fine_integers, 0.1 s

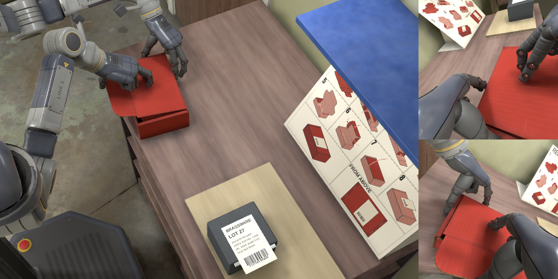R 385 193 855, 2 10 -99, 96 -29 -1, 96, tips 16 -13 122, 23 104 125, 6 106 125, -10 40 66, -21 39 60. L 503 236 817, -26 -17 -95, -54 84 -1, 96, tips 16 13 123, 24 -100 126, 7 -106 125, -10 -40 66, -21 -39 59. Base. Camera 210 -648 1878, 24 48 -84, 90 -45 0
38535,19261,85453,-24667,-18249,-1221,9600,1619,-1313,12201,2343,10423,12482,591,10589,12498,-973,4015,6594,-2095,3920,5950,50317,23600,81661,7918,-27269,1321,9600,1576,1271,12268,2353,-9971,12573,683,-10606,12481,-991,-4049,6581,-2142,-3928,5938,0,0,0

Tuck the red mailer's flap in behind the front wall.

39985,18922,84781,-25106,-18467,-1775,8996,1691,-788,12282,2352,10595,12460,656,10581,12574,-977,4022,6567,-2150,3924,6020,50099,23530,81566,7730,-27260,1280,8546,1576,971,12268,2568,-9049,12810,679,-10625,12478,-994,-4053,6560,-2110,-3869,5911,1,-1,-2
